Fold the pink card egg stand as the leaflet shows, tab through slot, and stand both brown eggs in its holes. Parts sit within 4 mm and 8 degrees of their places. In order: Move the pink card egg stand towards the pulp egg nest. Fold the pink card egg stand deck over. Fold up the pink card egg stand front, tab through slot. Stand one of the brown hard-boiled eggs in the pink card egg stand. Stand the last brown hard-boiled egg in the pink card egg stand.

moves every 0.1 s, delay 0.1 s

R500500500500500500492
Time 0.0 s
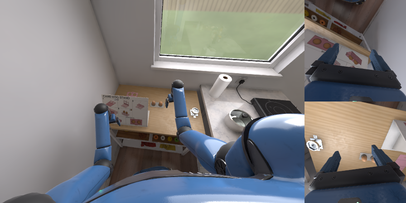C551 R545676380500600500402500478094e549642304 L424687338500600500402500478094e440650262

R497496503501498501500 L500500495501500500500
R493490509503495503483 L500499489502500501500
R486482518507491505500 L500499478503500501500
R479473527510487508479 L500500467505500501500
R475466532511484510500 L500500458506500502500
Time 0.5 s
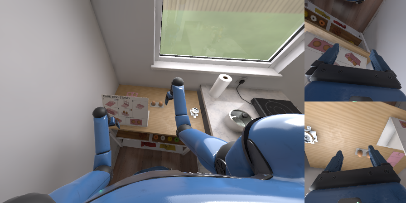C552 R540670386494600507405496468070e549640305 L424687330499600504402500478094e442652256

R473464535512483510492 L501500454507500503500
R473464535513483511500 L501500452507500502500
R473464535513482511492 L500500452507500502500
R473463535513482511500 L501500454507500502500
R472463535513483511492 L501500458506500502500
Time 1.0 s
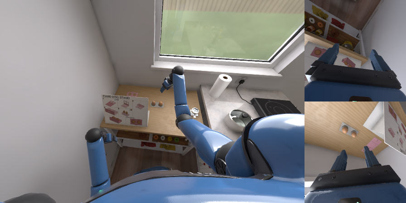C551 R525651405469592523423490437053e548631318 L425687305495598518402499478094e449654226

R473463534513483511500 L500500466505500502500
R472463534513482511494 L500500477504500502500
R473464533513483510500 L500500488
R474465532512484510500 L500500496
R478471527510486509500
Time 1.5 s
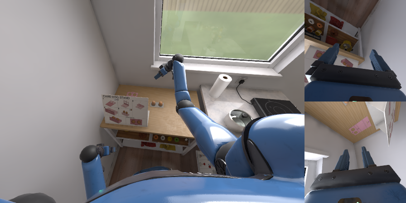C551 R509630424443577529450495414039e547616331 L425686292492597525402498478094e458650205

R485479519507490506500
R492488510504495503500
hold
R500499499501500501500
hold
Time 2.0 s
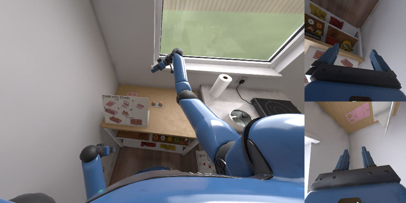C551 R503622431434570527462500408039e547604338 L425687291492597525402498478094e458649205

hold
B502500501
B506499504
B512497508
B518496513
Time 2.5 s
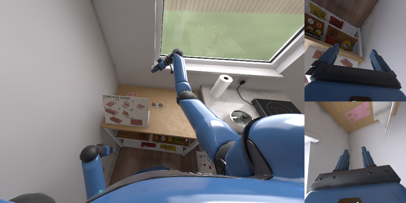C551 R504622431433569528462500408039e547605338 L425686292492597525402498478094e458650205

B523495516
B527494518
B530494521
B532494523
B533493523
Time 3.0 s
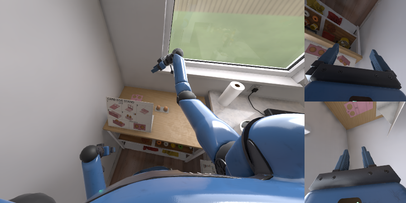C552 R504623431433569528462500408039e547605338 L425687291492597524402497478094e457649204

B533493522
B531494521
B528495520
B525495518
B521495514
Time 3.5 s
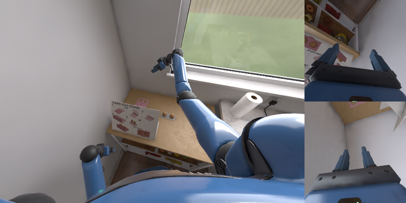C552 R504623430433569527462500408039e548604335 L425687291492597524402497478094e457649203

B515496511
B509498507
hold
hold
hold
